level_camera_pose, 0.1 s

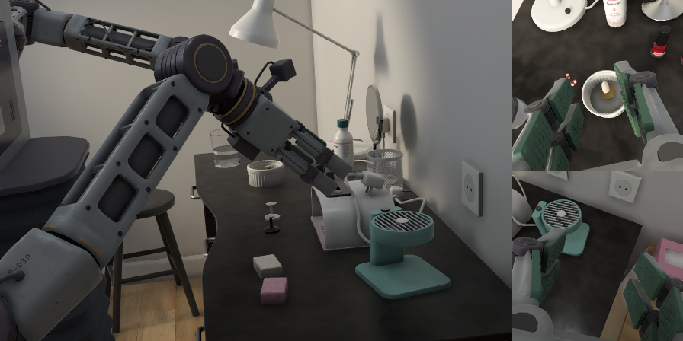R 67 281 985, 67 66 34, 31 17 -93, 72. L -53 377 1753, 57 73 37, 54 0 -84, 45. Camera 547, -2 28 96, 100 7 0
R517570496567566534531517407072 L487594688557573537554500416045

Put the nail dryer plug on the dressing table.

R521572508564570530528515405072 L486594688556574536554500416045
